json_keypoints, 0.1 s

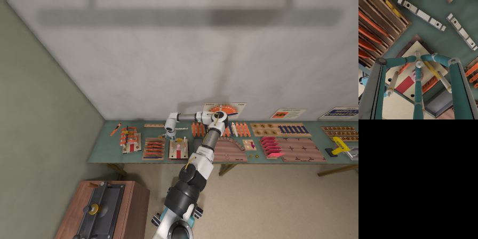R 354 -507 110, 7 -11 -99, -70 -71 3, 10, tips 0 -11 199, 12 6 198, -9 5 199. Base. Head -59 53. Camera 17 -74 1149, 31 -51 -80, -86 -51 0
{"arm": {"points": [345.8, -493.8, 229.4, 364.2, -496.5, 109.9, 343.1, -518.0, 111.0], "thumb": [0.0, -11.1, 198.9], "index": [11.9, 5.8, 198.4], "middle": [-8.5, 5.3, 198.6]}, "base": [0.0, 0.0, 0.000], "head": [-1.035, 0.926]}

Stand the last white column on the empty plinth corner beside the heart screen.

{"arm": {"points": [344.7, -493.3, 228.4, 359.4, -499.8, 109.1, 345.4, -514.1, 109.8], "thumb": [0.0, 3.8, 193.9], "index": [-6.6, -5.7, 190.4], "middle": [9.8, -5.7, 190.8]}, "base": [0.0, 0.2, 0.000], "head": [-1.033, 0.925]}
